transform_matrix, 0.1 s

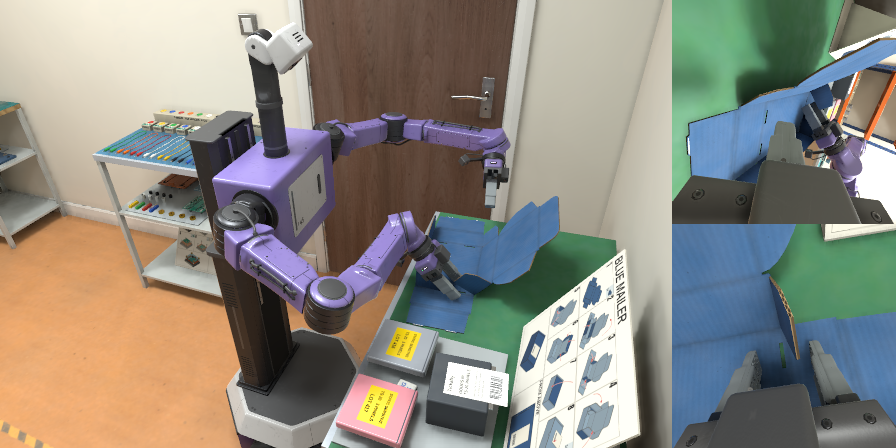R 526 -4 802, 66 4 -75, 6 -100 0, 56. L 558 302 878, 11 -84 -54, 5 -54 84, 0. Base. Camera 674 -981 1641, -36 75 -55, 92 39 -7
right matrix: 0.744 0.063 0.665 0.526 0.045 -0.998 0.044 -0.004 0.666 -0.003 -0.746 0.802; gripper: 0.056
left matrix: 0.992 0.048 0.113 0.558 0.121 -0.536 -0.835 0.302 0.021 0.843 -0.538 0.878; gripper: 0.000
base: 0.000 0.000 0.000

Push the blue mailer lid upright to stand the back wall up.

right matrix: 0.739 0.062 0.671 0.529 0.045 -0.998 0.042 -0.005 0.672 -0.001 -0.740 0.794
left matrix: 0.980 0.029 0.199 0.613 0.197 -0.330 -0.923 0.306 0.038 0.944 -0.329 0.861
